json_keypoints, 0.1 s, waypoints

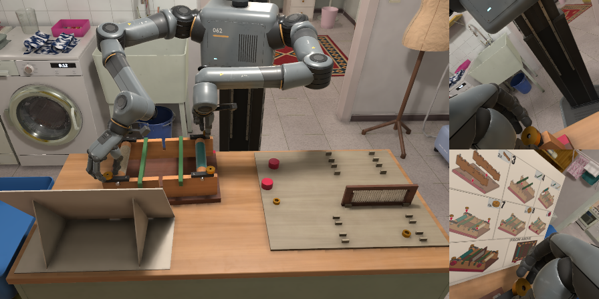R 700 -278 129, 3 -3 -100, 78 -62 4, 26, tips 15 24 124, 25 66 124, 6 67 125, -13 41 58. L 408 -48 131, -4 -2 -100, 92 39 -4, 26, tips 18 -25 123, 25 -67 125, 6 -68 124, -13 -41 58. Base. Camera 1439 229 839, -79 -16 -60, -21 98 1
{"right": {"points": [696.3, -274.2, 248.9, 681.6, -263.4, 128.1, 717.5, -291.8, 129.9], "thumb": [15.5, 24.3, 123.6], "index": [25.3, 66.4, 124.3], "middle": [5.6, 66.9, 124.7], "ring": [-13.4, 41.0, 58.2]}, "left": {"points": [412.0, -45.9, 250.9, 428.8, -38.8, 130.1, 386.6, -57.0, 131.9], "thumb": [18.4, -25.2, 123.4], "index": [25.4, -67.3, 124.5], "middle": [5.6, -68.1, 124.1], "ring": [-13.3, -40.8, 58.1]}, "base": [0.0, 0.0, 0.000]}

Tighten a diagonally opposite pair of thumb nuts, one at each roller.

{"right": {"points": [694.3, -276.1, 248.9, 674.1, -269.1, 128.0, 722.7, -287.8, 130.0], "thumb": [15.5, 20.7, 123.5], "index": [25.2, 68.1, 124.4], "middle": [5.6, 70.5, 124.7], "ring": [-13.2, 41.2, 57.9]}, "left": {"points": [408.4, -43.6, 252.3, 422.5, -28.8, 131.4, 387.6, -65.7, 133.4], "thumb": [18.6, -23.3, 123.4], "index": [25.3, -69.8, 124.5], "middle": [5.6, -70.0, 124.1], "ring": [-13.4, -40.7, 58.2]}}
